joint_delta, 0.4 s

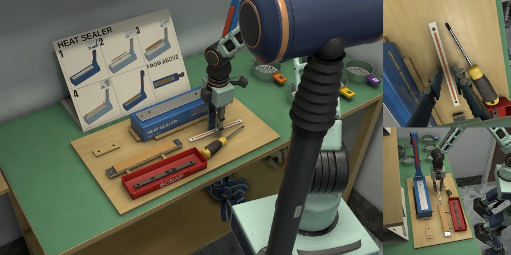R joints 18 39 31 108 -29 41 108, 499 49 784, 0 0 -100, -98 -19 0, 27. Torso joints 274. Camera -561 508 1806, 70 -25 -66, -32 -95 2

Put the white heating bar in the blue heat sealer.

R501500502500500501496473
